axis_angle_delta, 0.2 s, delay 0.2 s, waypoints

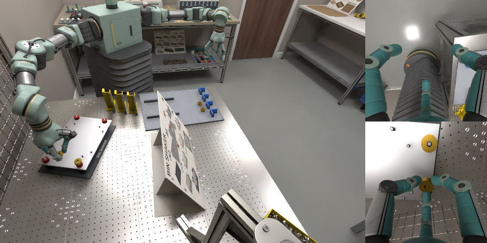R 497 -634 119, 0 0 -100, 14 -99 0, 21, tips 0 -18 146, 16 9 146, -17 10 146. L 487 425 178, 0 0 -100, 97 -23 0, 94, tips 0 55 146, 47 -27 147, -47 -27 147. Base. Camera 1136 -709 767, -44 57 -69, 76 65 6

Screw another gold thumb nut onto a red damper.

right position: 0.0 -0.2 -0.2; rotation: 0.95 -0.32 0.01 0.2; gripper: 0.7; thumb: 0.0 1.2 -0.6; index: -1.7 -0.8 -0.9; middle: 1.6 -1.0 -0.9
left position: 0.0 -0.2 0.1; rotation: -0.65 -0.18 -0.74 0.4; gripper: 9.3; index: 0.0 0.0 0.0; middle: 0.0 0.0 -0.1
base: 0.2 0.2 -5.1
